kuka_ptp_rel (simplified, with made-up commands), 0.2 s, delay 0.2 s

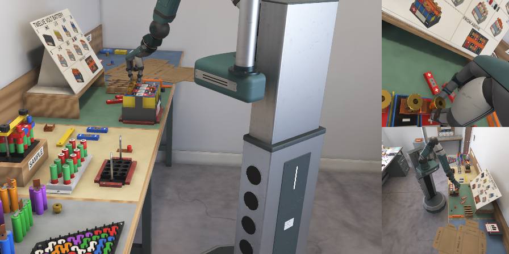R joints -14 37 121 -15 -1, 556 142 953, 0 -1 -100, 97 25 0, 8, tips 13 29 125, 17 60 126, 7 45 70. Torso joints 746. Base. Camera -884 1055 1431, 71 -60 -37, -63 -77 4

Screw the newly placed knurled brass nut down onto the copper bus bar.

PTP_REL {A1 -0.07, A2 0.03, A3 0.09, A4 -0.11, A5 0.06}
GRIP(14.7)
SET_thumb({thumb_x -0.7, thumb_y -3.5, thumb_z -0.2})
SET_index({index_x -0.6, index_y 3.2, index_z 0.0})
